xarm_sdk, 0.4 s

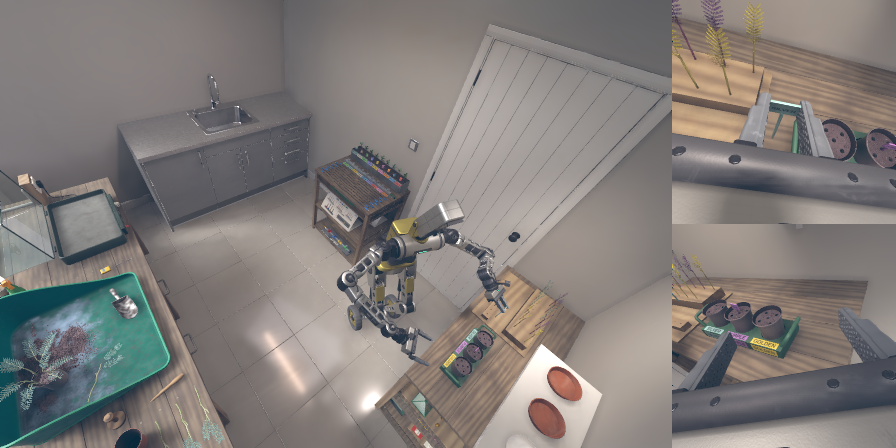R 568 -210 187, 61 75 -26, 77 -64 0, 110. L 501 321 183, 80 31 -51, 36 -93 -1, 29. Base. Camera 805 -892 1475, -62 30 -73, 33 94 11
right.set_servo_cartesian([568.1, -209.5, 186.9, -179.6, -75.0, 50.2])
right.set_gripper_position(850)
left.set_servo_cartesian([501.4, 320.7, 182.6, -179.2, -59.5, 20.2])
left.set_gripper_position(226)
base.move(0.0, 0.0, 0.0)

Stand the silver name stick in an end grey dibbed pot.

right.set_servo_cartesian([567.9, -209.3, 186.8, -179.5, -75.0, 50.1])
left.set_servo_cartesian([558.3, 236.8, 181.9, -179.3, -59.6, 20.1])
left.set_gripper_position(196)
